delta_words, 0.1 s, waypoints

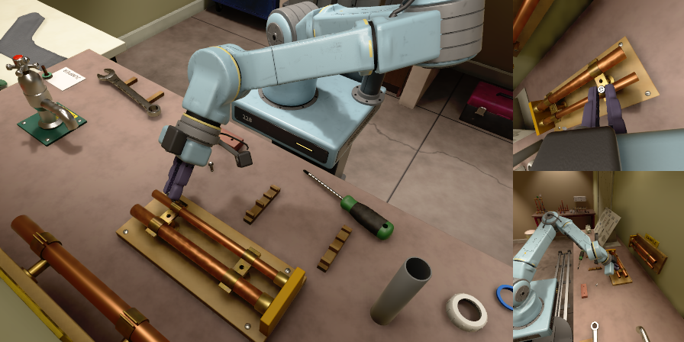R -116 441 348, -37 71 -60, -57 33 75, 9. Camera 530, 2 75 66, 100 -3 0

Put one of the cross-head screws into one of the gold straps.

R left 2 near 10 tipaway 4 ccw 8 tipleft 10 close 9
